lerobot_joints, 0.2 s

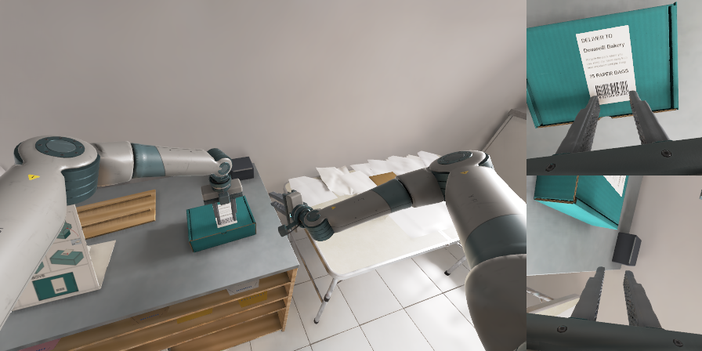R joints 81 47 -122 117 -16 -56 22, 688 -204 136, 88 24 -41, 39 10 91, 30. L joints 93 5 -118 73 101 -65 70, 667 -14 100, 0 0 -100, 9 -100 0, 46. Torso joints 780. Base. Camera 140 -23 717, 76 -19 -63, -25 -97 0
{"right_j1.pos": 80.7, "right_j2.pos": 47.5, "right_j3.pos": -122.2, "right_j4.pos": 117.3, "right_j5.pos": -16.5, "right_j6.pos": -56.5, "right_j7.pos": 21.9, "right_grip.pos": 24, "left_j1.pos": 92.7, "left_j2.pos": 5.2, "left_j3.pos": -117.9, "left_j4.pos": 72.8, "left_j5.pos": 101.0, "left_j6.pos": -64.5, "left_j7.pos": 69.8, "left_grip.pos": 36, "t1.pos": 779.9, "forward.pos": 0.0, "left.pos": 0.0, "turn_left.pos": 0.0}

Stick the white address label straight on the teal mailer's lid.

{"right_j1.pos": 80.7, "right_j2.pos": 47.5, "right_j3.pos": -122.2, "right_j4.pos": 117.4, "right_j5.pos": -16.4, "right_j6.pos": -56.6, "right_j7.pos": 21.8, "right_grip.pos": 24, "left_j1.pos": 95.5, "left_j2.pos": 7.2, "left_j3.pos": -117.7, "left_j4.pos": 75.8, "left_j5.pos": 102.3, "left_j6.pos": -65.5, "left_j7.pos": 69.9, "left_grip.pos": 36, "t1.pos": 779.7, "forward.pos": -0.1, "left.pos": 0.0, "turn_left.pos": 0.0}
